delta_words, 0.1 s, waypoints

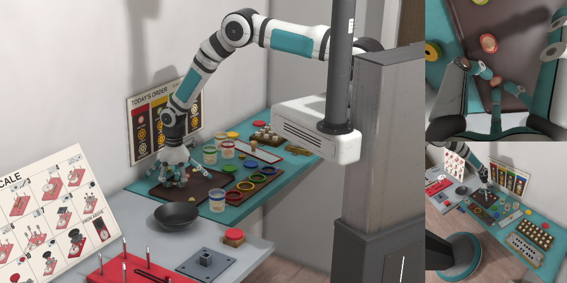R -134 964 1874, 0 100 0, -8 0 -100, 31, tips 0 -23 133, 113 -36 129, 14 19 133, -14 19 133, -111 -36 131. Base. Camera 971, 0 40 92, 100 1 0

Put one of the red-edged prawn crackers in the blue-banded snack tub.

R tipaway 0 close 8t500505500i500500500m497496500r503496500l496499496
